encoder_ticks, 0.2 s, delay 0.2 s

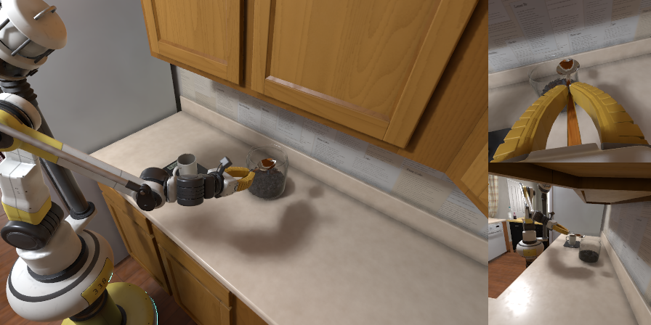R joints -14 16 125 60 51 110, 620 325 225, 45 81 -38, 87 -49 0, 1. Torso joints 79. Camera 758 -355 859, -18 75 -64, 97 25 2
1892,2230,3469,2736,2629,3295,1,79

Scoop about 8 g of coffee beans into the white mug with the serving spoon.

1804,2249,3348,2617,2644,3378,0,79
